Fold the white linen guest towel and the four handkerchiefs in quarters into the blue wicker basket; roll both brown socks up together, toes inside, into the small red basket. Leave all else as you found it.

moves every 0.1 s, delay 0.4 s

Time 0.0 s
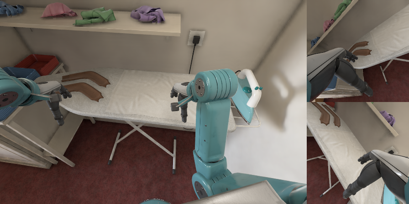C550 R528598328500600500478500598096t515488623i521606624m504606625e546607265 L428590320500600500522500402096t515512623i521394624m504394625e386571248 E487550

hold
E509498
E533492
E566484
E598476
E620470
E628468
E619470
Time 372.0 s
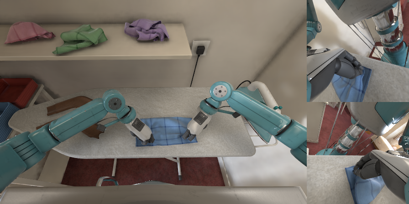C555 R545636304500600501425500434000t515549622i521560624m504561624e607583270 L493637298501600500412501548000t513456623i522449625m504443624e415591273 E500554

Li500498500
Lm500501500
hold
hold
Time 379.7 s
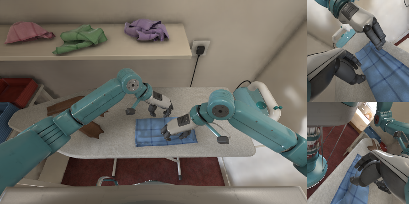C555 R525625297500600499400500497031t515524624i521570626m504570625e608588264 L511626323500600500400500493031t515476625i521430626m504430626e431589283 E500554

R497505500 L504503501
R495507499 L506506501500501500500
R494509499 L507508500
R494511499501501500500 L507510500501501500500
R494512499 L507512500
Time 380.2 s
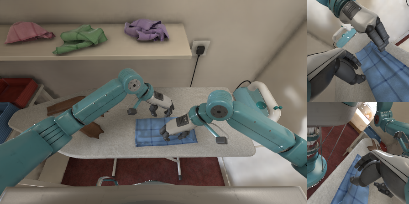C555 R524626297500600499400500498031t515524624i521570626m504570625e607588264 L512626323500600500400500492031t515476625i521430626m504430626e432589283 E500554

R495513500 L506513500
R496514500500501501500 L505513500
R497513500 L503512500500501499500
R498511500 L502511500
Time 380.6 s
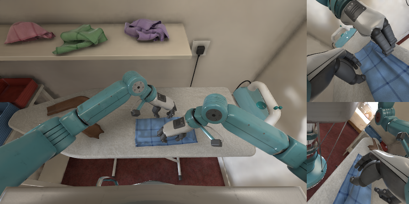C555 R522630297500600500400500499031t515524624i521570626m504570625e605590263 L515629323500600500400500493031t515476625i521430626m504430626e434589283 E500554

R499508500 L501509500500500500500
R500506500 L500506500
R500503500 L500503500
hold
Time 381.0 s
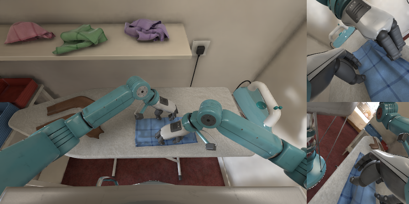C555 R520635297500600500400500500031t515524624i521570626m504570625e604592261 L517634323500600500400500494031t515476625i521430626m504430626e437591282 E500554

hold
hold
R500501500 L500501500
R500503500 L500503500
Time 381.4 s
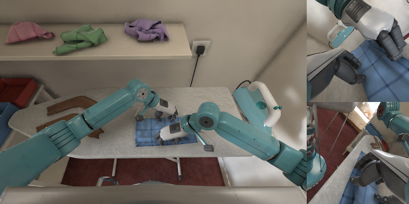C555 R519638297500600500400500500031t515524624i521570626m504570625e603593261 L518637323500600500400500494031t515476625i521430626m504430626e437591281 E500554

R500503500 L500504499
R500503500 L500503499
R500504500 L500503500
L500504500
Li500499500
Lm501500500
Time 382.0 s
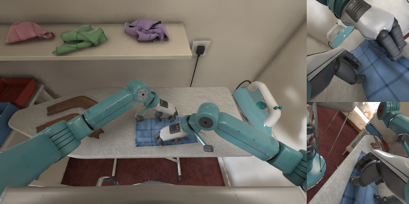C555 R519639297499600500400499500031t515524624i521570626m504570625e603593261 L518639323500600500400500494031t515476625i521430626m504430626e437592281 E500554

hold
Rm500501501 Li500499500
Rt500503500i500497500m500498501 Lt500496500i500503500m500503500
R501503500t500505500i500495500m500496500 Lt500494500i500505500m500505500
Ri500495500m500495500 L500503500m500505500
R501503500t500506500i500495500m500495500 Lt500498500i500506500m500506500
